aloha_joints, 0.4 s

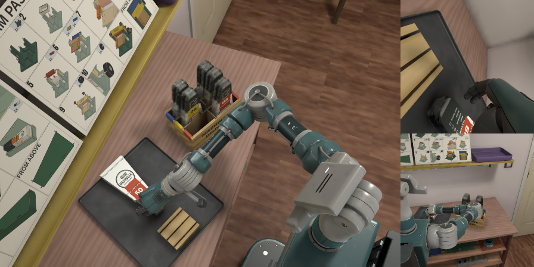R joints 73 33 -95 106 39 -44 5, 548 48 66, 48 -11 -87, 23 97 0, 73, tips 15 3 124, 24 90 126, 6 91 126, -10 40 66, -21 39 60. Torso joints 690. Base. Camera 175 280 1317, 25 -38 -89, -87 -49 -4
[1.275, 0.573, -1.657, 1.853, 0.681, -0.774, 0.082, 0.76, 0.015, 0.003, 0.124, 0.024, 0.090, 0.126, 0.006, 0.091, 0.126, -0.010, 0.040, 0.066, -0.021, 0.039, 0.060, 0.690, 0.000, 0.000, 0.000]

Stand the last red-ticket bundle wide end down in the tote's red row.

[1.201, 0.560, -1.666, 1.801, 0.606, -0.729, 0.088, 0.60, 0.015, 0.011, 0.124, 0.024, 0.082, 0.125, 0.006, 0.082, 0.126, -0.010, 0.040, 0.066, -0.021, 0.039, 0.060, 0.690, 0.000, 0.000, 0.000]
